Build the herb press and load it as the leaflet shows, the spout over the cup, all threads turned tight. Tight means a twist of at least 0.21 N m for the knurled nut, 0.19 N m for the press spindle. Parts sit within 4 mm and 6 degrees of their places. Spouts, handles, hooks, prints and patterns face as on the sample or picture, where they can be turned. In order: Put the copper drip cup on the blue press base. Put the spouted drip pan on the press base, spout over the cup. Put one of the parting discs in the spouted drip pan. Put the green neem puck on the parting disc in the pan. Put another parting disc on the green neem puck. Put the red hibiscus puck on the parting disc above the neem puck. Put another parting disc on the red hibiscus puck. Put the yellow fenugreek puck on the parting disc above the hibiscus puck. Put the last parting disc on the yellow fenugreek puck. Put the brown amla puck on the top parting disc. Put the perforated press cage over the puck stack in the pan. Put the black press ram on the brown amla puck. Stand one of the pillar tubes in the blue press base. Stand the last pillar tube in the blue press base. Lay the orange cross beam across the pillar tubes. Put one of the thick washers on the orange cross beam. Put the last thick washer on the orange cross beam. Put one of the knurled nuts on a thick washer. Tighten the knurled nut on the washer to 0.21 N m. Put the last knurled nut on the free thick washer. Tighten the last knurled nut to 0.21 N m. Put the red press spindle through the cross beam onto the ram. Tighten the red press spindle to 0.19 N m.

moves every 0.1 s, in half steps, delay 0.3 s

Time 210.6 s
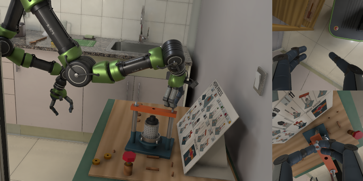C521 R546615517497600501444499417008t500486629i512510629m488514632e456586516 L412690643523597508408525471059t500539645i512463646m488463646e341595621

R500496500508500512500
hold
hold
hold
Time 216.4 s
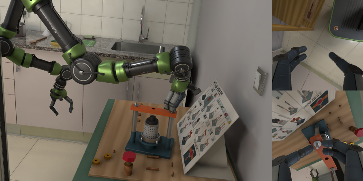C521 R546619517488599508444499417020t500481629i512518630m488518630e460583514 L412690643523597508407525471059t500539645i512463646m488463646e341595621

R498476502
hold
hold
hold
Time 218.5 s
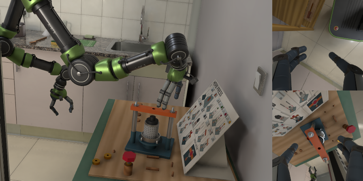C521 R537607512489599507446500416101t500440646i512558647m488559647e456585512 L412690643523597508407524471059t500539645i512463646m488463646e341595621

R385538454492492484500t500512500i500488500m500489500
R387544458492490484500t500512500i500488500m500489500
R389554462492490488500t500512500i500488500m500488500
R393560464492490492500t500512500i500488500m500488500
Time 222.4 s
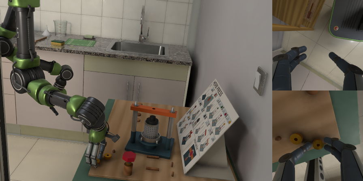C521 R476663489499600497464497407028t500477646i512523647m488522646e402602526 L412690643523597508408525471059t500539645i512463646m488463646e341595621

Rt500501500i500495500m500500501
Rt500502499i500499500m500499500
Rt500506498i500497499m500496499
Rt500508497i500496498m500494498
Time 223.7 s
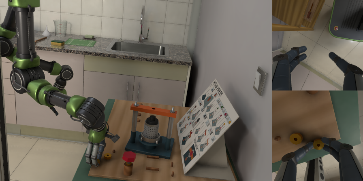C521 R476663489499600497464497407021t500481645i512519646m488520647e402602526 L412690643523597508408525471059t500539645i512463646m488463646e341595621

R500476500e502476500 L498476500e500476500
R498458500e500460500 L498458500e500460500
R498442500m500494498e500450500 L500444500e498450500
R498436500i500494498m500493498e500448500 L500438500e498446500
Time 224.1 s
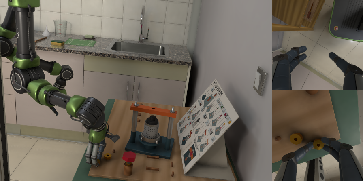C521 R476663489499600497464497407021t500481645i512518647m488520647e402601526 L412689643523597508407525471059t500539645i512463646m488463646e341593621

R498438502t500508498e500448500 L498440500e498446500
R498442502e500448500 L498444500e498448498
R498448502e500450500 L498450502e500450500
R500450500e502450500 L500452502e502450500
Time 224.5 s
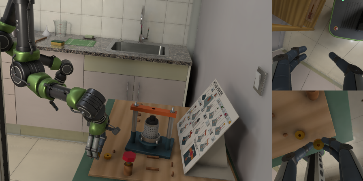C521 R476653489499600497464497407021t500481645i512518647m488520647e402592526 L412680643523597508408525471059t500539645i512463646m488463646e340584621

R500450500e502450498 L500450502e502450500
R500452500e502450498 L500452500e502450500
R498462500e500450500 L498462500e504452502
hold
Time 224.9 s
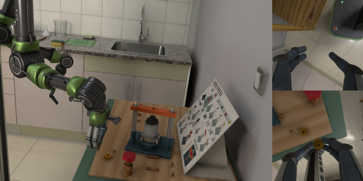C521 R476644489499600497464497407020t500482646i512518646m488520647e402583526 L412671643523597508407525471059t500539645i512463646m488463646e340575621

hold
hold
hold
hold
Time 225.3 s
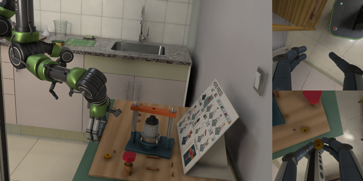C521 R476638489499600497464497407020t500482646i512518646m488520647e402577526 L412665643523597508408525471059t500539645i512463646m488463646e341569621

R500496502
R506482510500498500500
R518464520500494500500
R537446543500490500500
R557436561500486500500
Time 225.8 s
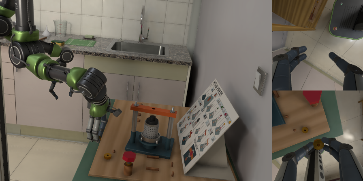C521 R476638489499600497464497407020t500482646i512518646m488520647e402577526 L412665643523597508407525471059t500539645i512463646m488463646e341569621

R570432578500482500500
R576430584502480500500
R576430586502480500500
R574430584502480498500
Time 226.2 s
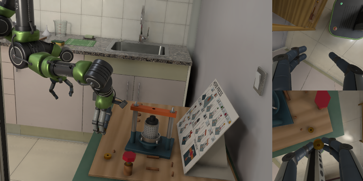C521 R483629496499600497470497405020t500482646i512518646m488520647e405577524 L412665643523597508408525471059t500539645i512463646m488463646e341569621

R572432584502480498500
R570436581502480498500
R564450575500484500500
R555466565500488500500
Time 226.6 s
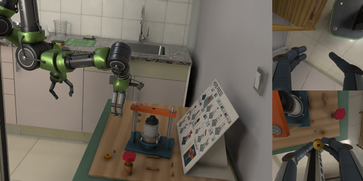C521 R497617511499600497483497402020t500482646i512518646m488520647e415576522 L412665643523597508407525471059t500539645i512463646m488463646e341569621

R537490549500492500500
R523506532
hold
hold
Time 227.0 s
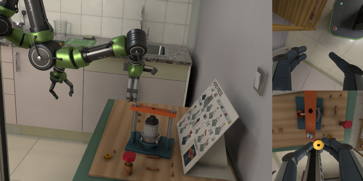C521 R508609524499600497492497400020t500482646i512518646m488520647e425574522 L412665643523597508407525471059t500539645i512463646m488463646e341569621

hold
R498500500
hold
hold
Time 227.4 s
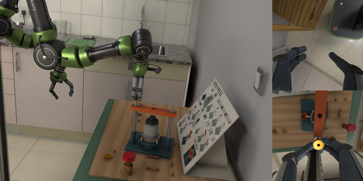C521 R510610527499600497493497400020t500482646i512518646m488520647e426574522 L412665643523597508408525471059t500539645i512463646m488463646e341569621

R498502502502500498500
R500506502
R498508502
R498510500
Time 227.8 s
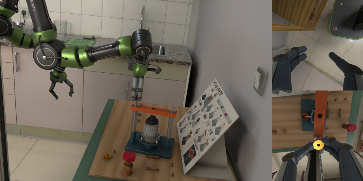C521 R510611527499600497493497400020t500482646i512518646m488520647e426574522 L412665643523597508407524471059t500539645i512463646m488463646e341569621

R498510500
R498512500
R498510500
R498512500
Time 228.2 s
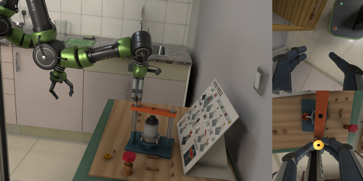C521 R510613528500600498493498400020t500482646i512518646m488520647e425574522 L412665643523597508408525471059t500539645i512463646m488463646e341569621

R498510500
R496510500
R498506500
hold
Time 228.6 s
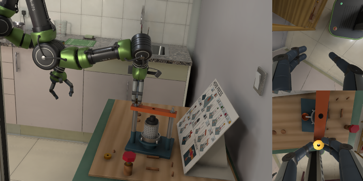C521 R510615527500600498493498400020t500482646i512518646m488520647e425574522 L412665643523597508407525471059t500539645i512463646m488463646e341569621

R498498500
hold
hold
hold
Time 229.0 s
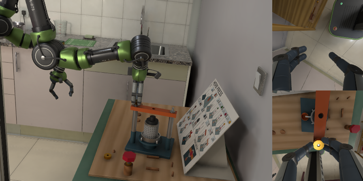C521 R510616527500600498493498400020t500482646i512518646m488520646e425574522 L412665643523597508408525471059t500539645i512463646m488463646e341569621

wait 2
Rt500504499i500497499m500496499
Rt500501500i500499500m500499500
Rt500498500i500501500m500502500
Rt500497500i500503500m500503500
Rt500496500i500504500m500504500
Rt500491500i500509500m500508500
Rt500487500i500512500m500511500
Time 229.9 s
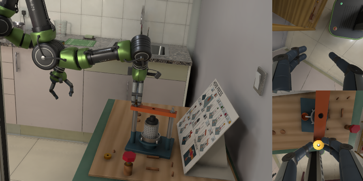C521 R510615527500600498493498400023t500480646i512519647m488522647e425574522 L412665643523597508408525471059t500539645i512463646m488463646e341569621

Rm500508500
hold
hold
hold
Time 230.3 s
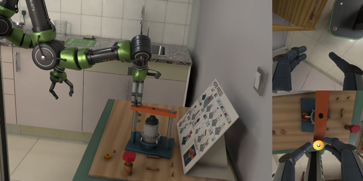C521 R510616527500600498493498400039t500472646i512527647m488528647e425574522 L412665643523597508407525471059t500539645i512463646m488463646e341569621

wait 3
R498498496
R496498494
R496498492502500500500
R496498490
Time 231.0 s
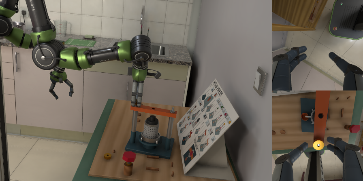C521 R510616527500600498493498400050t500466646i512533647m488533647e425574522 L412665643523597508407525471059t500539645i512463646m488463646e341569621

R496500488
R496500488502500500500
R502498486
R516498478
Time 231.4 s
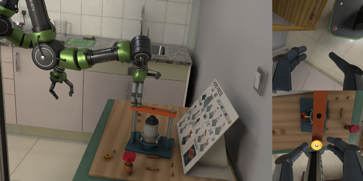C521 R510616526500600499493499400050t500466646i512533647m488533647e425574522 L412665643523597508407525471059t500539645i512463646m488463646e341569621

R527498469
R525500461
R513498458t500502499
R495498458t500503499
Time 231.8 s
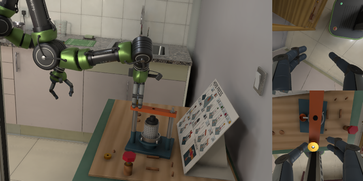C521 R512616522500600500493500400052t500464646i512533647m488533647e427574521 L412665643523597508408525471059t500539645i512463646m488463646e341569621

R477498462
R463498471t500503500
R452500489500498500500
R450500507
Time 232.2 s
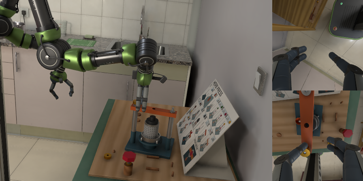C521 R514616515500600500493500400050t500465645i512533647m488533647e429573519 L412665643523597508407524471059t500539645i512463646m488463646e341569621

R456500523t500499500
R469500535t500498500
R485500542t500497500
R503500544t500496500
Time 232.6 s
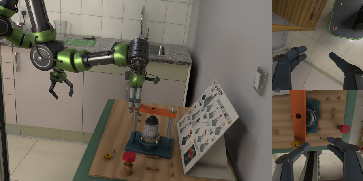C521 R506616514500600500493500400046t500469645i512533647m488533647e423575520 L412665643523597508408525471059t500539645i512463646m488463646e341569621

R519498538t500495501
R533498529t500495501
R544498513
R546500497
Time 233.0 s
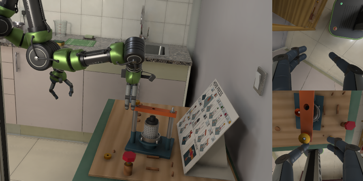C521 R505616521500600500494500400049t500467645i512533647m488533647e421575521 L412665643523597508408525471059t500539645i512463646m488463646e341569621

R540500481
R527500467t500501500
R511498458t500502500
R493498458t500503500
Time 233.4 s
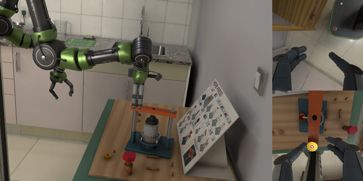C521 R513616522500600500494500400053t500463646i512533647m488533647e428574520 L412665643523597508408525471059t500539645i512463646m488463646e341569621

R477498464t500504499
R463498473t500504499
R452500489t500503499
R448498505
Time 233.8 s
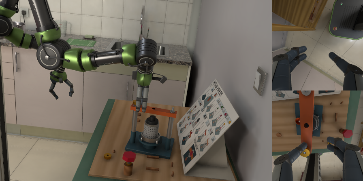C521 R514616516500600500493500400052t500463646i512533647m488533647e430573519 L412665643523597508407524471059t500539645i512463646m488463646e341569621

R454500521
R467500535t500498501
R485500544t500497501
R501500544t500496501
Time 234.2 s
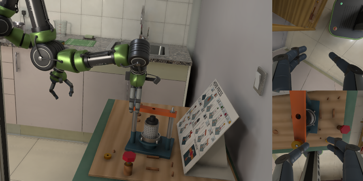C521 R506616514500600500493500400047t500469645i512533647m488533647e423575520 L412665643523597508408525471059t500539645i512463646m488463646e341569621

R519500538t500495501
R533500529
R544498513t500496500
R546498497t500499500
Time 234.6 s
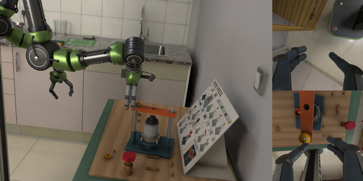C521 R505616521500600500494500400049t500467645i512533647m488533647e421575521 L412665643523597508408525471059t500539645i512463646m488463646e341569621

R540498479
R527500467t500502500
R509500460t500502500
R493498458t500503500
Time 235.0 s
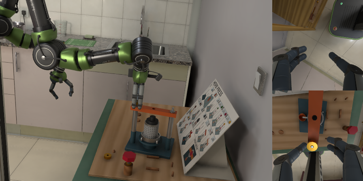C521 R513616522500600500494500400053t500463646i512533647m488533647e428574520 L412665643523597508407525471059t500539645i512463646m488463646e341569621

R477498464t500504500
R463498473t500504499
R452500489t500504499
R448500505
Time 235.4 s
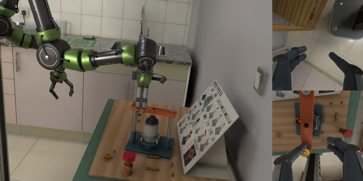C521 R514616515501600500493500400052t500464646i512533647m488533647e429573519 L412665643523597508407524471059t500539645i512463646m488463646e341569621

R454500521t500499500
R467500535t500497501
R485500542
R503500544t500496501
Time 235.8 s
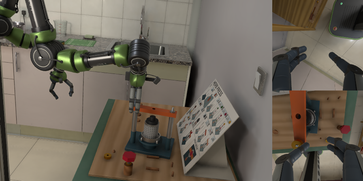C521 R506616514500600500493500400046t500470645i512533647m488533647e423575520 L412665643523597508408525471059t500539645i512463646m488463646e341569621

R519500538t500495501
R533498529
R536498519
R524498513
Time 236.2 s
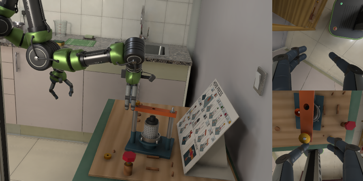C521 R505616521500600500494500400049t500467646i512533647m488533647e421575521 L412665643523597508408525471059t500539645i512463646m488463646e341569621

R510500510t500500499
Rt500501499
Rt500502500
hold
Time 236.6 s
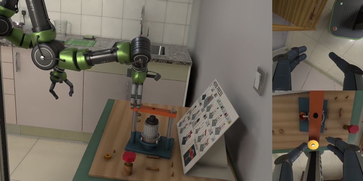C521 R510616524500600500494500400052t500464646i512533647m488533647e425574521 L412665643523597508407524471059t500539645i512463646m488463646e341569621

Rt500501500
hold
R506498494
R518498482
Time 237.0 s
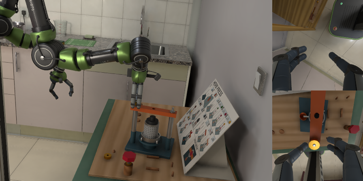C521 R510616525500600500494500400050t500466646i512533647m488533647e424574521 L412665643523597508408525471059t500539645i512463646m488463646e341569621

R527498471
R525500461
R513500458500502500500
R495498456t500503500
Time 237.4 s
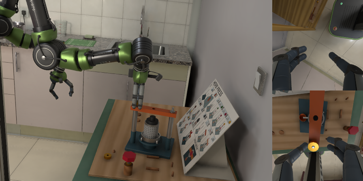C521 R512616522500600500494500400051t500464646i512533647m488533647e427574521 L412665643523597508408525471059t500539645i512463646m488463646e341569621

R479498462
R465498471
R454500487t500502500
R450500503
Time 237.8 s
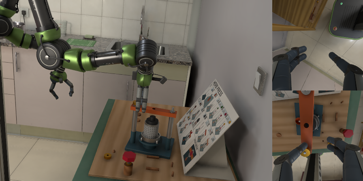C521 R514616515500600500492500400051t500465646i512533647m488533647e429573519 L412665643523597508407524471059t500539645i512463646m488463646e341569621

R456500519
R467498531t500498500
R481500540
R497500544t500496500
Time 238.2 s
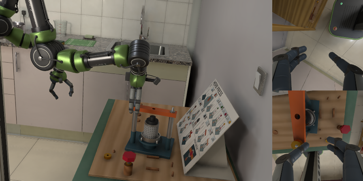C521 R506616514500600500492500400047t500469645i512533647m488533647e423575520 L412665643523597508408525471059t500539645i512463646m488463646e341569621

R515500540
R529498533t500496500
R534498523t500496501
R528498515
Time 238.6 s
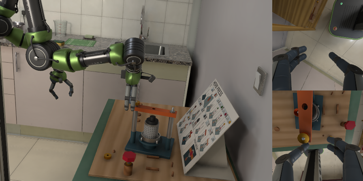C521 R505616521500600500493500400048t500467645i512533647m488533647e420575521 L412665643523597508408525471059t500539645i512463646m488463646e341569621

R516500510
Rt500502500
hold
hold
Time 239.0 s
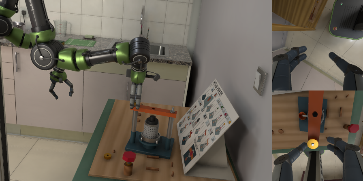C521 R510616524500600500493500400052t500463646i512533647m488533647e424574521 L412665643523597508407524471059t500539645i512463646m488463646e341569621

hold
hold
R498500506500490500500t500506500i500495500m500495500
R498500510502482500500
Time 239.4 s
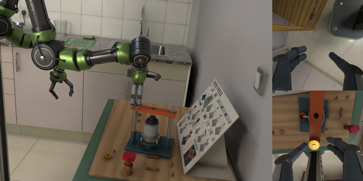C521 R510616524500600500493500400051t500465646i512533647m488533647e424574521 L412665643523597508408525471059t500539645i512463646m488463646e341569621

R498500516502476500500t500506500i500495500m500495500
R498500516500476500500t500509500i500492500m500492500
R498500512500482500500t500513500i500488500m500488500
Rt500504499i500497500m500497500
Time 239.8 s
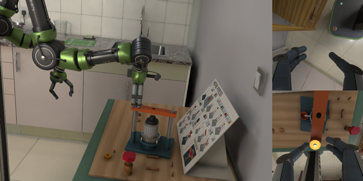C521 R510617526500600500499500400042t500470646i512529647m488529647e425574521 L412665643523597508407525471059t500539645i512463646m488463646e341569621

Rt500514495i500489497m500489497
Rt500501500i500495500m500495500
Rt500512496i500491497m500490497
Rt500522491i500483494m500482494
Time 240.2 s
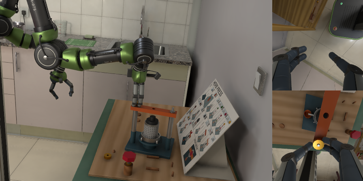C521 R510617527500600501509501400024t500480645i512521646m488521647e427574522 L412665643523597508407525471059t500539645i512463646m488463646e341569621

Rt500531483i500477489m500476489
R498498500500504500500t500528485i500479491m500478490
R498498498500524500500t500526487i500480492m500478491
R498496498500548498500m500479491
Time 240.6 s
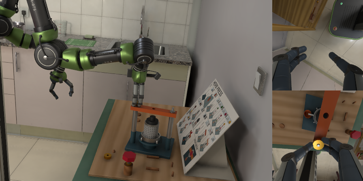C521 R510617527500600501509501400019t500482644i512518646m488518646e427574522 L412665643523597508407525471059t500539645i512463646m488463646e341569621

R498496498500566498500
R498496498500572498500
R498496498500572500500
R498496498500572500500
